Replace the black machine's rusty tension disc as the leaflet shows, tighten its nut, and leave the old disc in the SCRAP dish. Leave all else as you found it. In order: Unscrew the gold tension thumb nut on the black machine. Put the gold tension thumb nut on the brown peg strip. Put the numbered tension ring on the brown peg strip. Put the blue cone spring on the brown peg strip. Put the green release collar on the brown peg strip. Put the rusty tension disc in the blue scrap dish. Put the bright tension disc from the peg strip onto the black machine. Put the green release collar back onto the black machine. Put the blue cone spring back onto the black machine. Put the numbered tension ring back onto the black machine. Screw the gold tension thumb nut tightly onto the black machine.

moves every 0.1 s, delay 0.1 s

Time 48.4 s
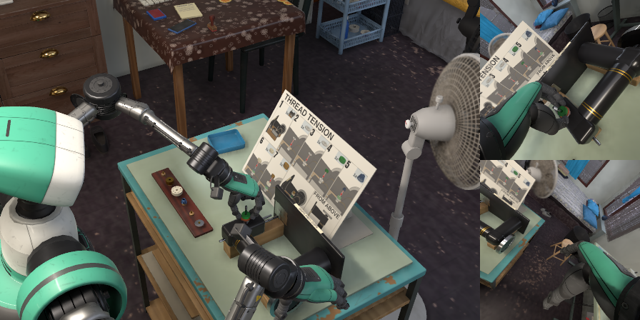C540 R531719403500600500587500550096t515488623i521606624m504606625r487607622l472604602e468726345 L505771513500600500402500482019t515470624i523436625m506436625r490460565l479461559e412709560

Lt500497499i499502499m500500499
Lt501492498i499504498m500502498r500500498l500500498
Lr500500497
Li500504499l500500497
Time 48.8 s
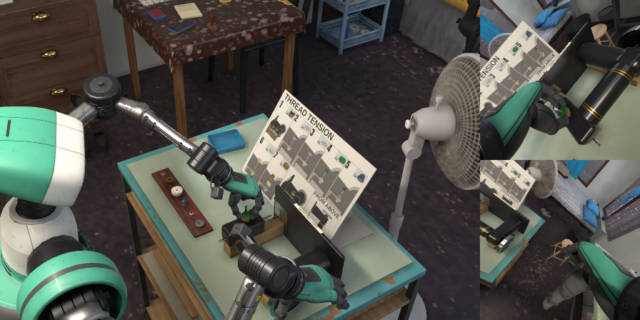C540 R531719403500600500587500550096t515488623i521606624m504606625r487607622l472604602e468726345 L505771513500600500402500482017t515470624i523437625m506438625r490460566l479461559e412709559

Lm500503499r500500497
Li499505499r500500497l501499497
L500499500t500492498m500504499r500500497
L500494500r500500497l501499498
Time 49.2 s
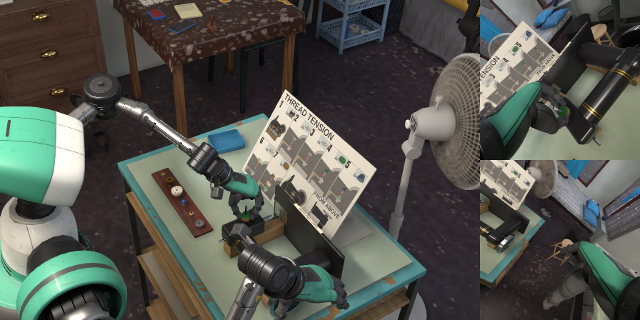C540 R531719403500600500587500550096t515488623i521606624m504606625r487607622l472604602e468726345 L505771513500600500402500482016t515469624i524437625m506438625r490460562l479461556e412709560

L499488500t501492498r500500497l500500498
L499481500
L500475500t501493498r500499498l500500498
L498474501
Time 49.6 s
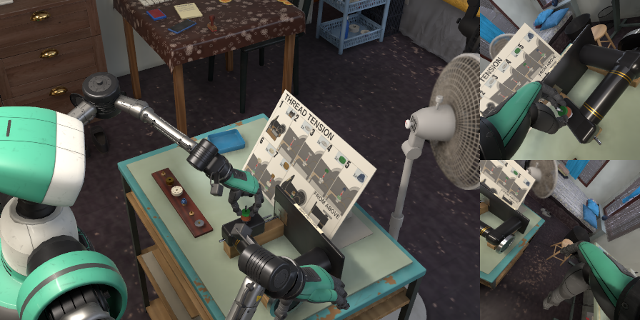C540 R531719404500600500587500550096t515488623i521606624m504606625r487607622l472604602e468726345 L505767513500600500402500482015t515468624i523437626m506438625r490460559l479460553e411708560

L496478502499500500500
L487487509r499499499l500499499
L477495517e474497515
L467504524e465502519
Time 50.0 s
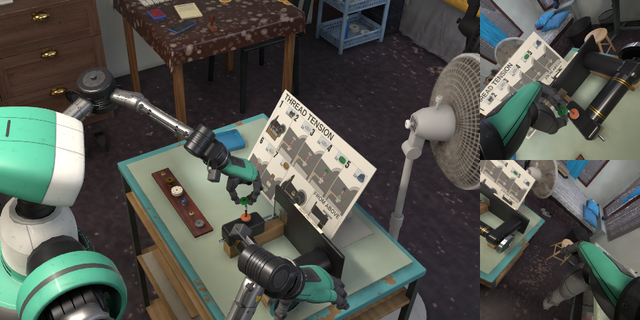C540 R531719403500600500587500550096t515488623i521606624m504606625r487607622l472604602e468726345 L502758515500600500402500482015t515468624i523437626m506439625r490459558l479460552e408705561

L460511528m500503499r500498499e457507521
L457517530e453512520
L458521529t501491498i499506498m500504498e453514516
L461526528t501490497i499507498e453517513
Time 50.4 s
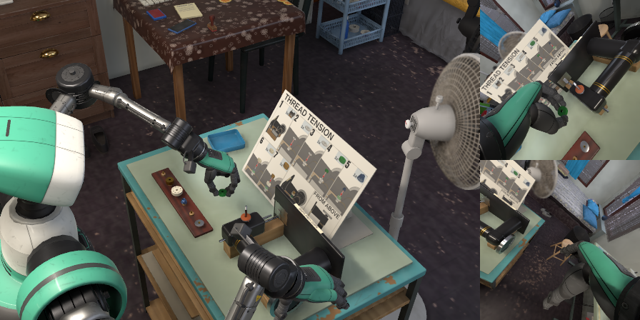C540 R531719403500600500587500550096t515488623i521606624m504606625r487607622l472604602e468726345 L487762526501600499402501482015t515468624i523437626m506439625r490457557l478459551e391707569

L463529527t501491497i500506498r500500499l500499499e456516508
L467534523t501493498i500505499m500502499
L473536519
L481535513
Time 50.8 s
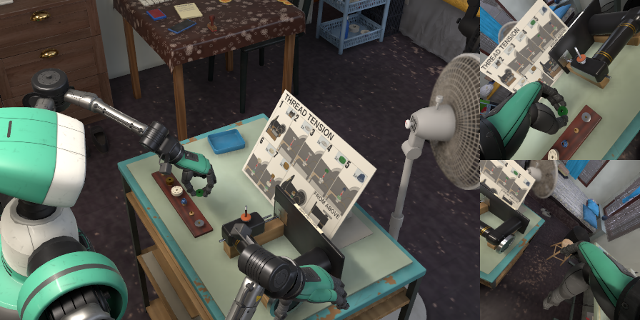C540 R531719403500600500587500550096t515488623i521606624m504606625r487607622l472604602e468727345 L471774537501600499402500482015t515469624i524438625m507439625r490457556l478458551e372715573

L489530508l500500501
L495521504
L498513502501500500500
L499506500
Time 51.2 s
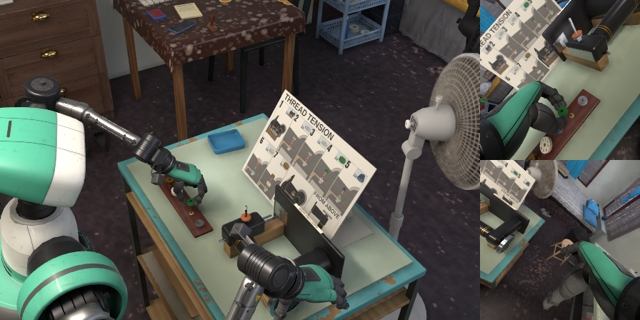C540 R531719403500600500587500550096t515488623i521606624m504606625r487607622l472604602e468727345 L466787541500600499402500483015t515469624i524438626m507438625r490457556l478458551e366720574

hold
hold
L500500500
hold
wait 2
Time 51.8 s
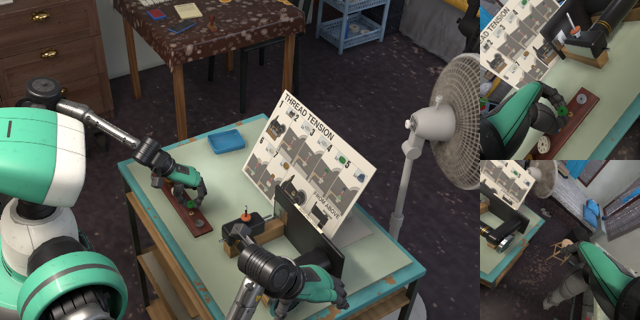C540 R531719403500600500587500550096t515488623i521606624m504606625r487607622l472604602e468727345 L465788541500600500402500482015t515469624i524438626m507438625r490457556l478458551e366720574

L500504500
L500509500t502493498r500500501
L500515500
L500517500t502495499i499504499
L500514501t500498500i500501500m500501500r500500499
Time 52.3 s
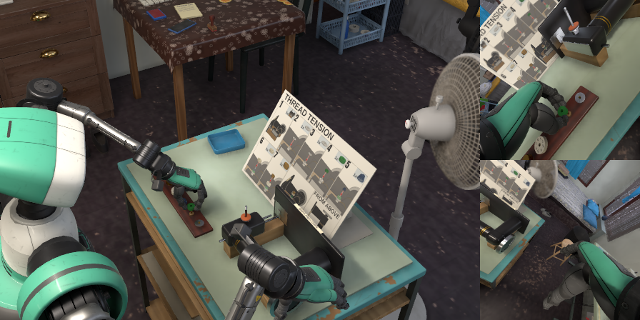C540 R531719403500600500587500550096t515488623i521606624m504606625r487607622l472604602e468727345 L466792541500600500402500483015t516469624i524438626m507439625r490457556l478458551e367722574

L500508501t499500500i500499500m500499500
L500504500t499501500i500499500m500498500
Lt499502500i500498500m500497500e501497500
Lt500503500i500497500m500497500
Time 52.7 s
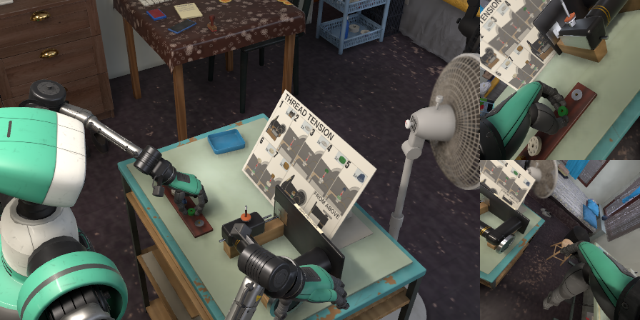C540 R531719403500600500587500550096t515488623i521606624m504606625r487607622l472604602e468727345 L466796541500600500402500483018t515470624i524436626m507437625r490457556l478458551e368723574

L500499500t500505500i500494500m500495500r500501501l500501501
Lt500504500m500495500r500503503l500500503
Lr500502506l500501504
Li499499499l501502506
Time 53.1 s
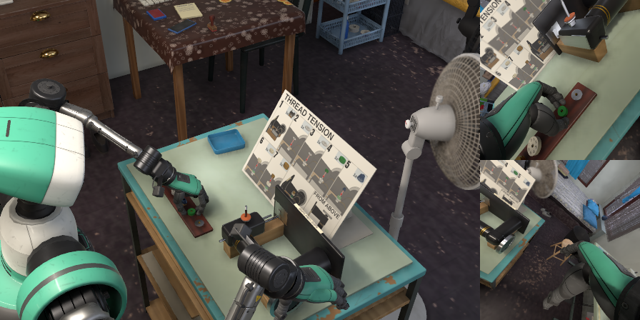C540 R531719403500600500587500550096t515488623i521606624m504606625r487607622l472604602e468727345 L466796541500600500402500483027t515474624i524431626m507432625r490459557l478459552e368722574

Lr500500503l501502504
L500499500r500500502l501500502
L500495500r500500502l501500501
L500490500r500500502l500500501
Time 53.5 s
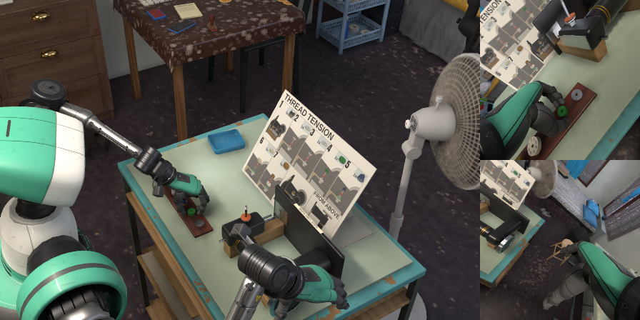C540 R531719403500600500587500550096t515488623i521606624m504606625r487607622l472604602e468726345 L466796541500600500402500483029t515475624i523430625m507431625r490460562l478460558e368722574

L500484500r500500502
L499481500r500500502l500501501
L500484500r500500502
L500489500
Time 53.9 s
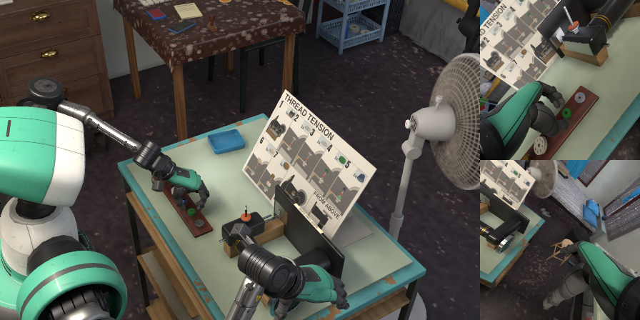C540 R531719403500600500587500550096t515488623i521606624m504606625r487607622l472604602e468726345 L466790541500600500402500482030t515475624i523430625m507431625r490460565l478460559e367721574

hold
L500498500
hold
hold
Lt500502501i500499501m500501500
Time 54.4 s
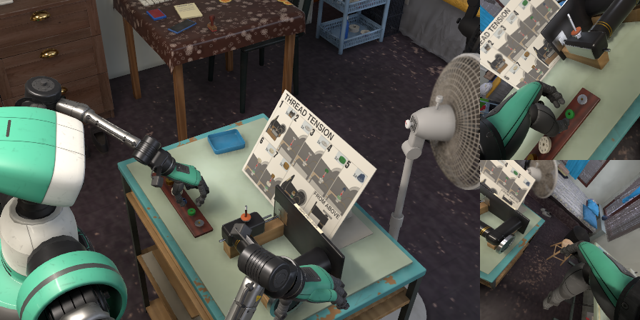C540 R531719403500600500587500550096t515488623i521606624m504606625r487607622l472604602e468726345 L466788541500600500402500482030t515475624i523430625m507431625r490460566l478461559e366720573

Lt500509502i499490503m499508496
Lt500522502i496477502m498521478
Lt500530499i494470499m499522463
Lt500528497i493475496m502514459
Lm502504474
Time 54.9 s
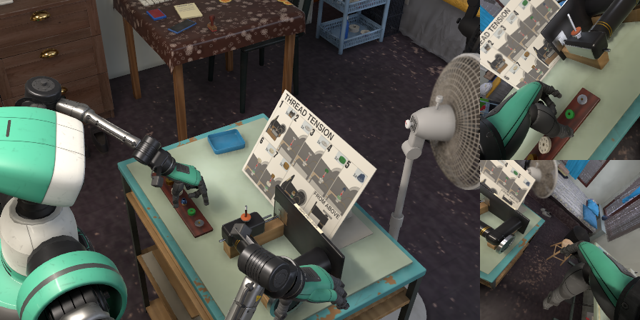C540 R531719403500600500587500550096t515488623i521606624m504606625r487607622l472604602e468726345 L466788541500600500402500482057t515500626i519403627m506453596r490460566l478461559e366720573

Lm500503489
Lm500502494
hold
L500497500t500491501i499505501
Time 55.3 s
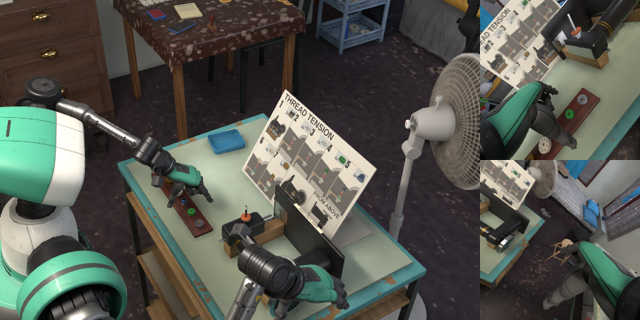C540 R531719403500600500587500550096t515488623i521606624m504606625r487607622l472604602e468726345 L466788541500600500402500482071t515512623i515395624m506457576r490460566l478461559e366720574

L500492499t500485501i499511501
L502483498t501485499i500511501
L507472496t500489494i500512496
L514465490t500489487i500513488e514485500
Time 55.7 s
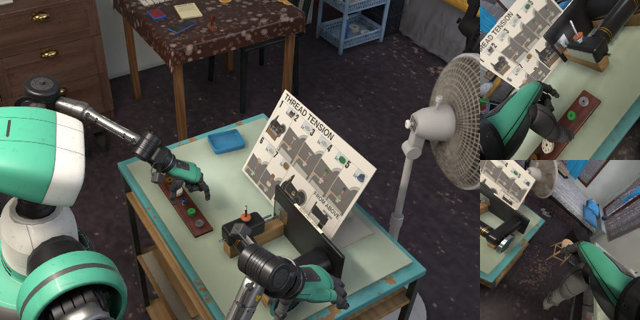C540 R531719403500600500587500550096t515488623i521606624m504606625r487607622l472604602e468726345 L466783541500600500402500482050t515497624i515406625m506457574r490460566l478461559e366719573

L523462484t501489485i501514483e526481499
L530464479t501490488i501511487e536481497
L535468476i502508493e543480493
L538475474t500496497i500503498
